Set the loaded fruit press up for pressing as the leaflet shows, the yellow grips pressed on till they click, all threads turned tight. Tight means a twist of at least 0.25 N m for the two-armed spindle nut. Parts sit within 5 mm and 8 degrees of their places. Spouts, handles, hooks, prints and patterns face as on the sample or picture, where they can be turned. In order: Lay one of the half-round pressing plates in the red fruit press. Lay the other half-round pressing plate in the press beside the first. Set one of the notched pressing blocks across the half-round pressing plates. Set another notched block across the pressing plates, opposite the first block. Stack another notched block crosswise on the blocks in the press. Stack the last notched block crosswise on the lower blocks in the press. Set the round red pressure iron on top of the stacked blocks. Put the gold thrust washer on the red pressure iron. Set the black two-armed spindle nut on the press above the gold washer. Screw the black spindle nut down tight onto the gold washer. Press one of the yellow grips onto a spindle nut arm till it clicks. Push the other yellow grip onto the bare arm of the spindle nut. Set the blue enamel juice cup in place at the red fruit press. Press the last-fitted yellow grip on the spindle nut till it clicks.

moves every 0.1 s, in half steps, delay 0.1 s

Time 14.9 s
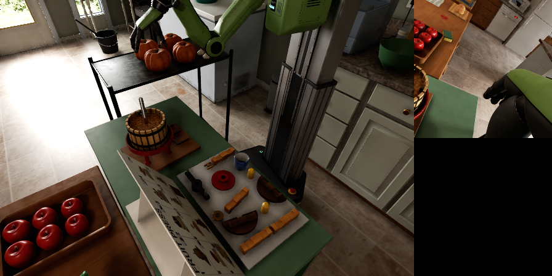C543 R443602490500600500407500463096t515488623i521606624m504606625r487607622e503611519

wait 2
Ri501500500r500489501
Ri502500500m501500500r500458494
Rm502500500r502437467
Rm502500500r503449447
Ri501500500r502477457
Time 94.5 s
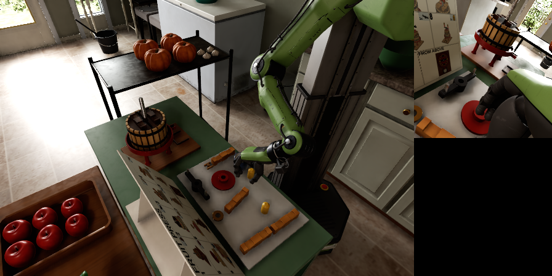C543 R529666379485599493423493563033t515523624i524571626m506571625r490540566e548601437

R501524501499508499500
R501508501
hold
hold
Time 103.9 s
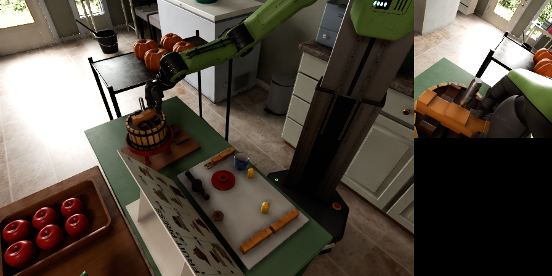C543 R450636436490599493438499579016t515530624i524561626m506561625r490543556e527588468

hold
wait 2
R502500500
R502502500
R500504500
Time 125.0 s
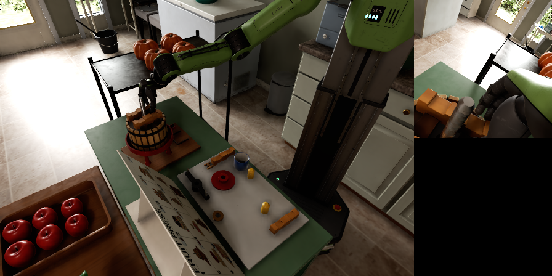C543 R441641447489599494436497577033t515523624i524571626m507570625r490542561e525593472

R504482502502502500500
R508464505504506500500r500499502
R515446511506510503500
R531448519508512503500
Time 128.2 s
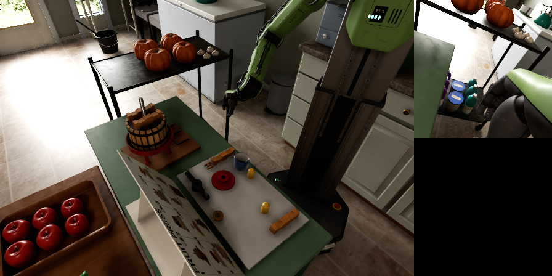C543 R520671475484599502471494596033t515523624i523571625m507570625r490540566e564603513

R500500498500498500500 B500500572
B500500573
R500498500 B500500571
B500500564
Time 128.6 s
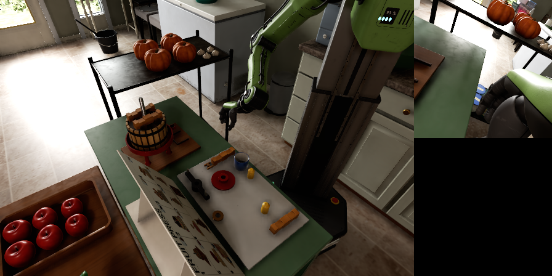C543 R518671451484599498452494587033t515523624i523571625m507570625r490540566e554603497

B500500554
B500500541
R501500503 B500500525
hold
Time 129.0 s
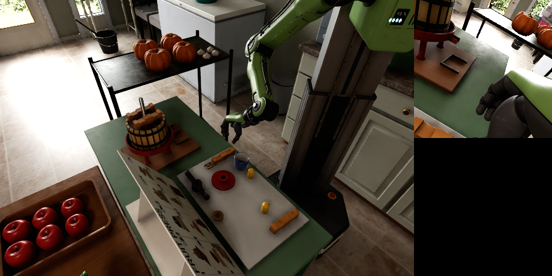C543 R520671432485599496438494579033t515523624i523571625m507570625r490540566e548603484

R501500503500502500500
hold
hold
hold
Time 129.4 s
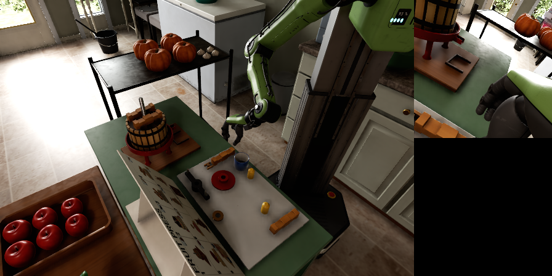C543 R521671431485599496438493578033t515523624i523571625m507570625r490540566e548603482

R500514500
R498530503498500496500
R498548503499502495500
R498558503498502492500
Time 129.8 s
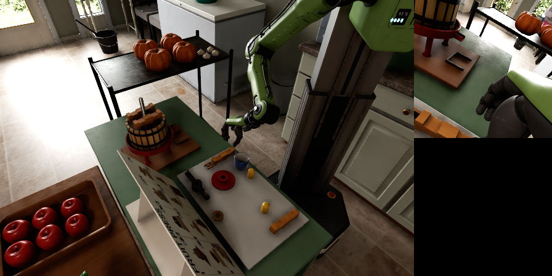C543 R520674431486599496438495578033t515523624i523571625m507570625r490540566e549603482

R499552502497502494500
R500540500499502495500
R500528500
R502520501499500497500
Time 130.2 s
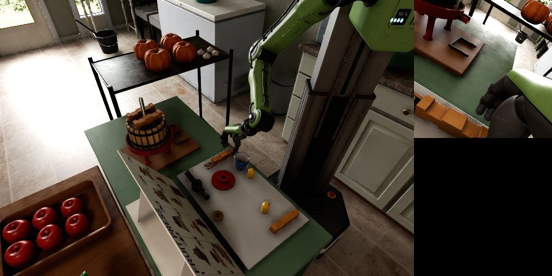C543 R520684431490599494439498579033t515523624i523571625m507570625r490540566e552607480

hold
R500502500
hold
hold
Rt500505500i500496500m500496500
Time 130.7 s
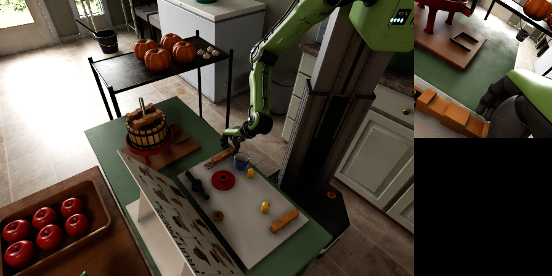C543 R520687431492599494439500579033t515523624i523571625m507570625r490540566e553608479

hold
Rt500505500m500496500
Rt500505500i500496500m500495500
Rt500504500
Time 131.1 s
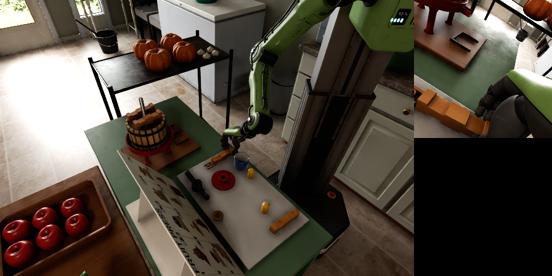C543 R520687431492599494439500579024t515528624i523567625m507566625r490540566e553608479

Rt500504500i500496500m500495500
Rt500499500i500496500m500501500
hold
Rt500508498i500499500m500497499
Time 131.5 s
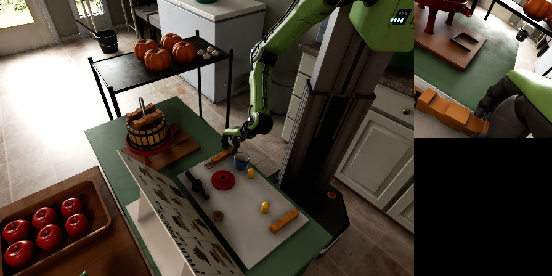C543 R520687431491599494439499579020t515528625i523563625m507564625r490540566e553608479

Rt501519494i499496498m499491497r500500498
Rt502527490i499491496m499487495r500500497
Rt503526491i498488496m499487495r500500497
Rm499487494r500500497
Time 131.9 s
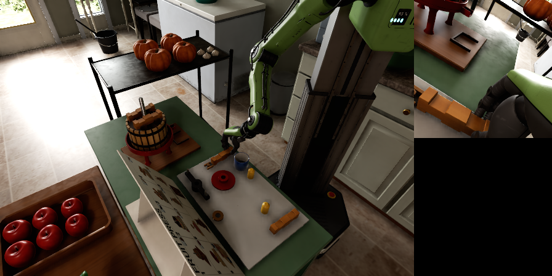C543 R520687431492599494439499579017t515532624i524563625m506563625r490540564e553608479

Rt502524491r500500497
Rr500500497
Rr500500497
hold
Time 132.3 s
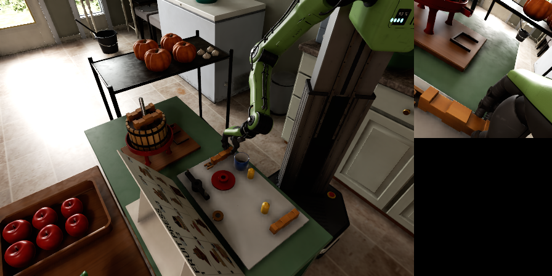C543 R520687431492599494439499579016t515532624i523563625m505563625r490540560e553608479

R500492500r500501497
R500480500501498503500
R500458500501494505500
R501438498501490505500r500501499
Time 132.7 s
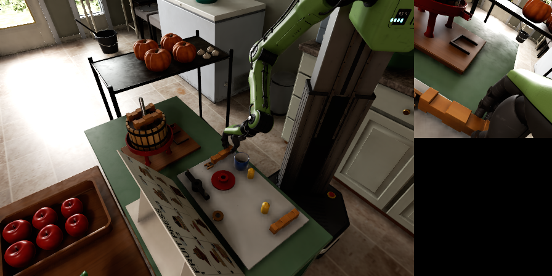C543 R520684431490599494438499579016t515532624i523563625m505563625r490541557e552607480

R486436492500484507500
R460458481496474507500
R437476472493466508500r500502499
R428486472494462506500
